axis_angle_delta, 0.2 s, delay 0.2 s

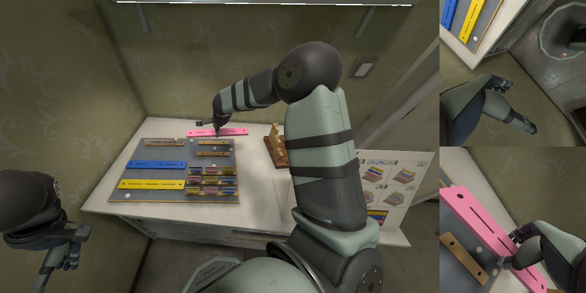R 600 -248 154, 1 -1 -100, 93 -36 1, 40, tips 15 11 105, 19 63 106, 3 63 107, -10 76 102. L 265 250 226, -71 44 -55, -62 0 79, 81, tips 13 10 103, 18 -89 104, 3 -90 105, -11 -90 102. Base. Head -26 47. Camera 128 -32 607, 61 -30 -73, -43 -90 0

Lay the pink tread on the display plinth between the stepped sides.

right position: 0.0 -0.1 0.0; rotation: 0.87 -0.47 0.13 0.1; gripper: 2.5; thumb: 0.0 1.0 -0.1; index: 0.0 -0.5 -0.1; middle: 0.0 -0.6 -0.2; ring: 0.0 0.0 0.0
left position: 0.0 -0.1 0.0; rotation: 0.79 -0.53 -0.29 0.1
base: -5.8 -9.8 -3.5
